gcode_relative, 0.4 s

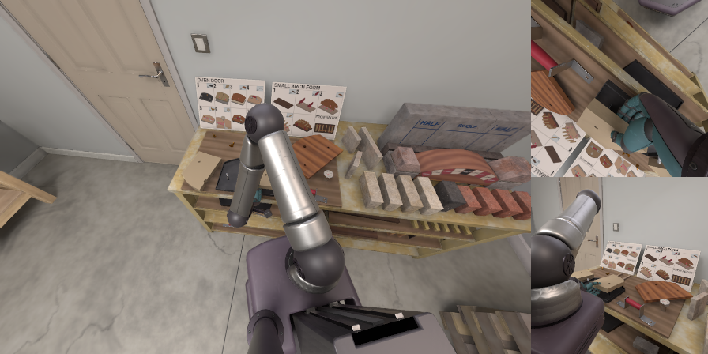R 448 85 868, 93 -38 1, -3 -11 -99, 19, tips 15 31 124, 20 66 124, 4 65 125, -12 64 120, -28 63 109. Base. Camera 12 141 1585, 55 -11 -83, -20 -98 0

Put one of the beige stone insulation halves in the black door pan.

G91 G1 X-0.4 Y0.6 Z-4.5 A0.0 B-0.4 C-0.1 S3.7
